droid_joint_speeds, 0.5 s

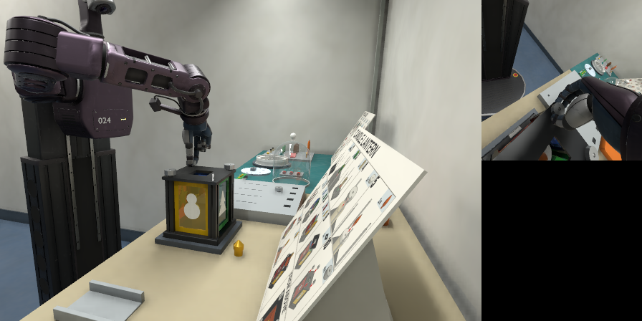R joints 99 30 -104 99 128 -63 -63, 413 0 135, 0 -6 -100, -52 86 -5, 18, tips 13 24 104, 20 55 105, 5 55 105, -8 34 53, -17 33 48. Torso joints 641. Base. Camera 900 -563 287, -51 84 -20, 85 52 2

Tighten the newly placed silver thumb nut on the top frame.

[0.59, 0.09, -0.69, 0.65, -0.83, 1.12, 2.02, 0.95, 0.000, 0.002, 0.000, 0.000, 0.000, 0.000, 0.000, 0.000, 0.000, 0.000, 0.000, -0.005, -0.001, 0.000, -0.005, -0.001, 0.000, 0.000, 0.000]
